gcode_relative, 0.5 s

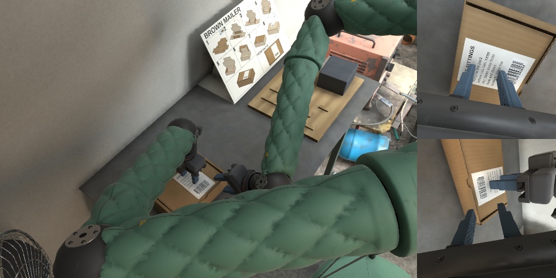R 533 320 138, 74 13 -66, 65 11 75, 37. L 649 356 85, 0 1 -100, -99 -17 0, 37. Camera 125 673 1041, 49 -38 -79, -67 -74 -6

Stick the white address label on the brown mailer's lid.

T1 G91 G1 X-5.3 Y-105.3 Z30.8 A-2.4 B15.2 C-0.2 S64.0
T2 G91 G1 X-18.2 Y-2.2 Z3.1
